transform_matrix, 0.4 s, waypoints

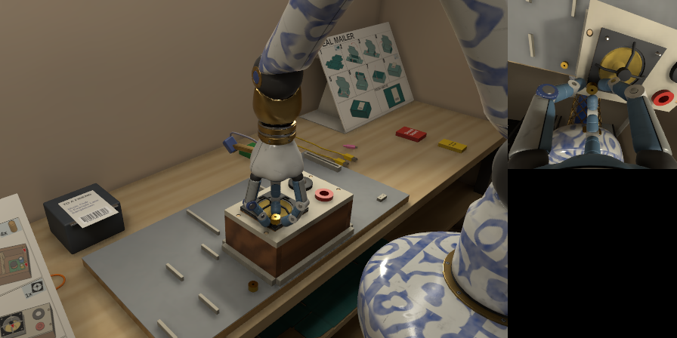R 404 85 138, -1 -1 -100, -25 -97 1, 23, tips 0 -20 147, 16 10 146, -17 10 146. Base. Camera -30 545 584, 64 -60 -49, -68 -73 0
matrix: 0.967 -0.253 -0.010 0.404 -0.253 -0.968 -0.007 0.085 -0.008 0.009 -1.000 0.138; gripper: 0.023; thumb: 0.000 -0.020 0.147; index: 0.016 0.010 0.146; middle: -0.017 0.010 0.146
base: 0.000 0.000 0.000

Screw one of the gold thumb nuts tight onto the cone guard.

matrix: 0.831 0.556 -0.007 0.404 0.556 -0.831 -0.008 0.086 -0.010 0.003 -1.000 0.139; thumb: 0.000 -0.019 0.146; middle: -0.016 0.010 0.146
